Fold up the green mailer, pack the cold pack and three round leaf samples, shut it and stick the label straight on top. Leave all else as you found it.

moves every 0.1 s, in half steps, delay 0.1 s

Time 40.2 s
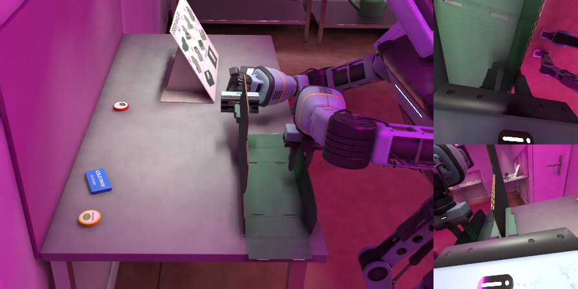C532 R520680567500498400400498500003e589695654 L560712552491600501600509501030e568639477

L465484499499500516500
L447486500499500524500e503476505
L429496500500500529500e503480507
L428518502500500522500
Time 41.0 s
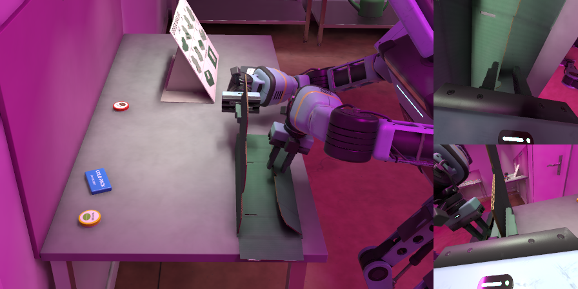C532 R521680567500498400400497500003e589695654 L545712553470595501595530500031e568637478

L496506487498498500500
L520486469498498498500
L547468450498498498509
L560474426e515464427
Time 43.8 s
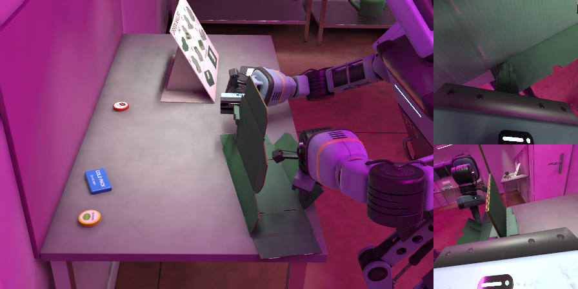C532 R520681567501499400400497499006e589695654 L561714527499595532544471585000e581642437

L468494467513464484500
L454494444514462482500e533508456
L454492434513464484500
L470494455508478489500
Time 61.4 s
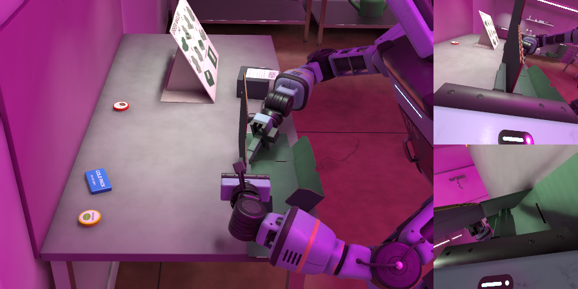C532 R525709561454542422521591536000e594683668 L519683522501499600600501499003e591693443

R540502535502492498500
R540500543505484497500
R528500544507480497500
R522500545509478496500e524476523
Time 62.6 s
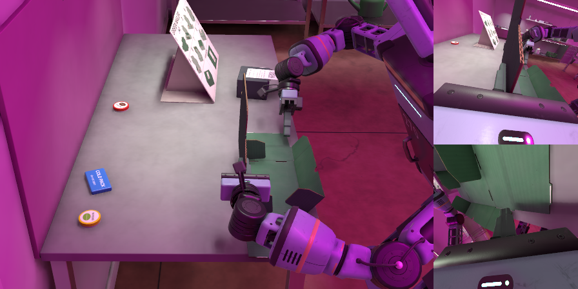C532 R560711597496569428502572569000e618661687 L519683522501499600600501499003e591693443

R565534470514498523500
R528526463506500530500
R490514469502498529500
R465498483501498516500
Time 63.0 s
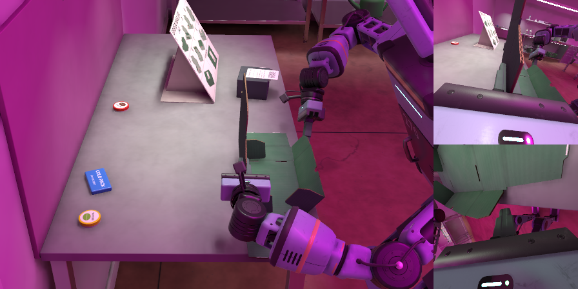C532 R571717591485573433488566575000e624656689 L519683522501499600600501499003e591693443

R452484496499500504500
R445476497499500496500
R447476491500500492500
R451476480500500488500e449526480
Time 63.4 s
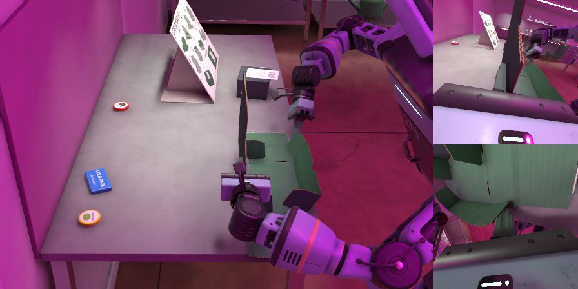C532 R561714590483573433486565574000e619661687 L519683522501499600600501499003e591693443

R456478467501502486500
R464476448504502482500
R476476434512500480500
R494480429527500479500
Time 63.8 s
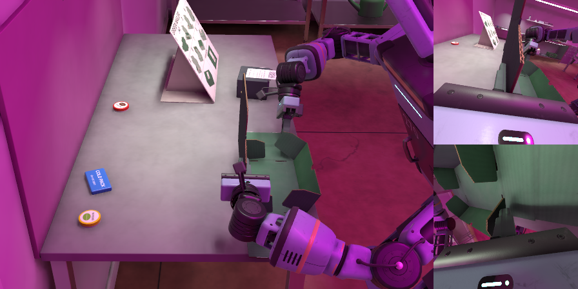C532 R553708581492576435495564576000e606668681 L519683522501499600600501499003e591693443

R514488429536502483500
R534504431526502491500
R548516434513502496500e453514450
R549526451e476516469
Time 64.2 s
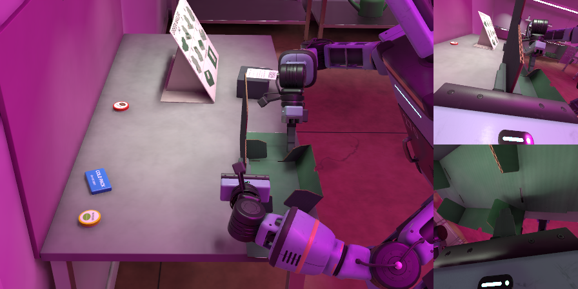C532 R558707566499588453501547588000e586673666 L519683522502499600600501498003e591693443

R540526465
R522516484
R500502502
R473484521498500500500
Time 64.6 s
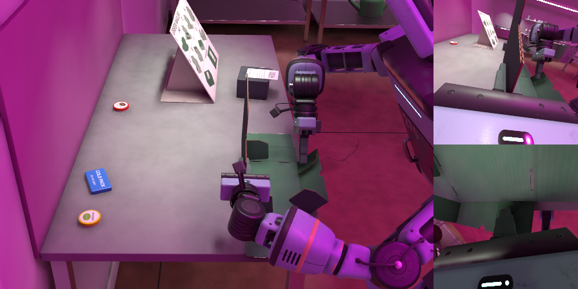C532 R565711560499588453501547588000e582676661 L520683522502499600600501498003e591693443

R455470540492500500500
R452470558476500499500
R451478570469500500500
R441478580485500501500
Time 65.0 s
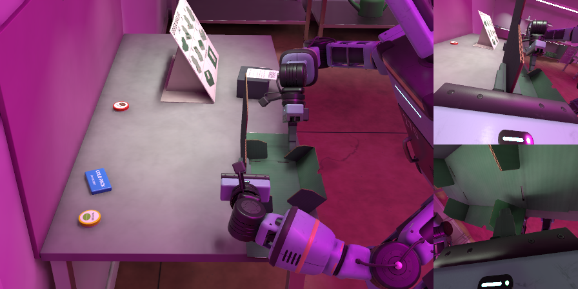C532 R556705570499582443502557582000e588672668 L519683522502499600600501498003e591693443

R434474575509502506510
R446478544529506518509
R464486515541510531519
R483492493546512544500
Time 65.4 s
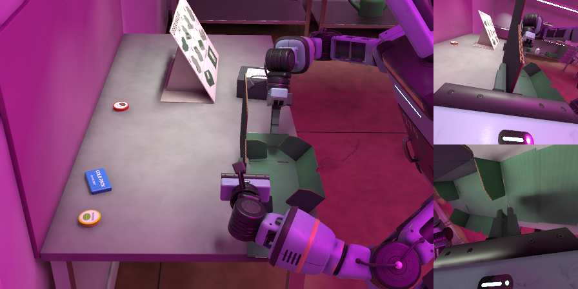C532 R544700583490587452499548587008e593668674 L519683522502499600600501498003e591693443

R492490478547514552517
R495488473546516554500e433494438
R495486475545516552519
R496486479534512544500
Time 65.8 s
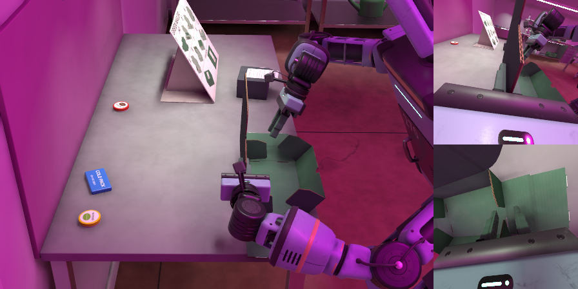C532 R543698579457588481497519598032e582666664 L520683522502499600600501498003e591693443

R497490485524508531500
R497496493513504515500
R498498498503502505500
hold
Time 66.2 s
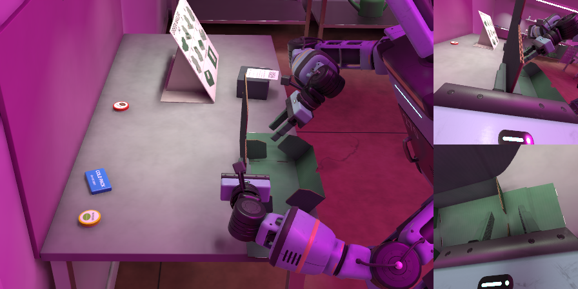C532 R543696576436576501501500600051e572667652 L519683522502499600600501498003e591693443

hold
R507524497
R515546495500500498503
R524562495
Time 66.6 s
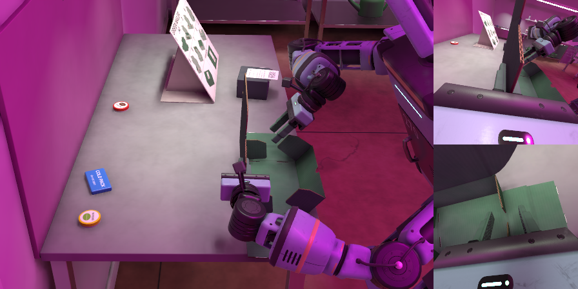C532 R543697576435576501502500600051e573668652 L519683522501499600600501499003e591693443

R523564496e509530498
R511554498
R492538498500500500497
R476520499500500500495
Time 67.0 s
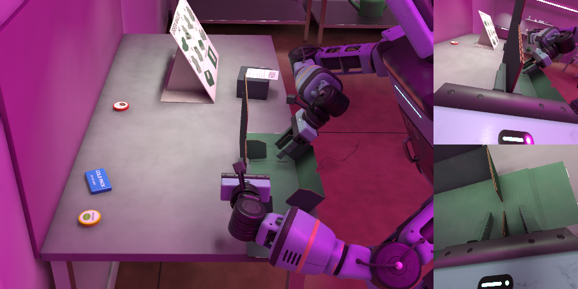C532 R548710575436577501502500600054e575674652 L519683522501499600600501499003e591693443

R465510499
R459512500 L500522500
R457514500502500500493 L502522498
R461516500 L504524499
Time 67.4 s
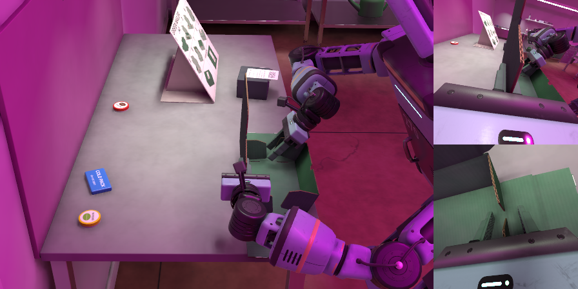C532 R540712575436577501502500600049e575674652 L520683522501499600600502499003e591693443

R470514498500500502484e498496498
R482510496
R493508496502500502487 L500526500
hold
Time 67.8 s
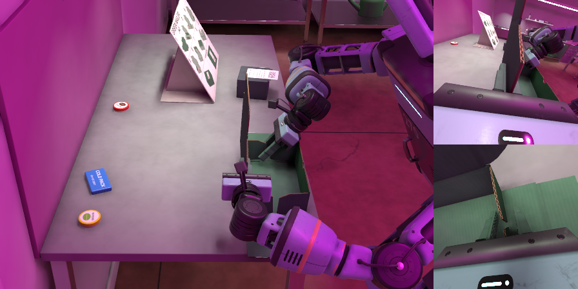C532 R535713575436577501502501600033e574673652 L520683522501499600600502499003e592693443

R498506498502500502480
R498506498
hold
hold
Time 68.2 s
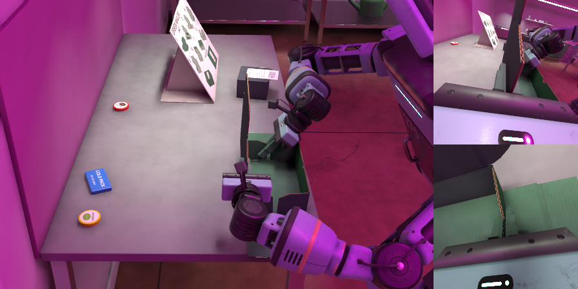C532 R535713574436577501501500600003e574673651 L520683522501499600600502499003e592693443

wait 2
L500522498
L500518498499500496510
L500512498499500496506
L500490492500500498511
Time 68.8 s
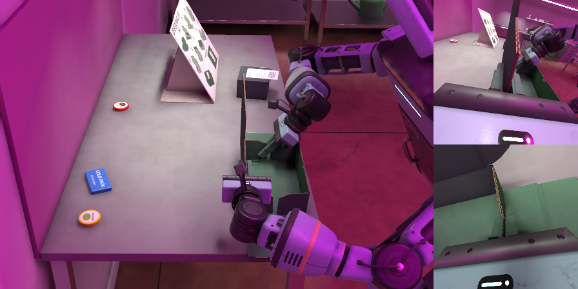C532 R535713574436577500501500600003e574674651 L520685522502500600600500498013e592694443

L500484461
L500492429500500500519e513484466
L499500404498498498500e516480458
L503504394496498489500e521480457
